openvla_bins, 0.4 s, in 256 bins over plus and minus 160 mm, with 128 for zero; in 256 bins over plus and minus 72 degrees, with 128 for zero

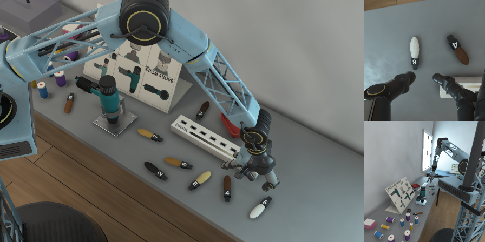R 248 195 1621, 14 64 75, -70 -47 53, 35, tips 0 -31 176, 30 121 160, 0 28 178, -30 119 162. Base. Camera 1456, 1 -65 -76

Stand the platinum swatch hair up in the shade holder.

145 164 139 129 118 136 59 128 128 128 128 129 127 128 128 128 128 128 128 128 128 128
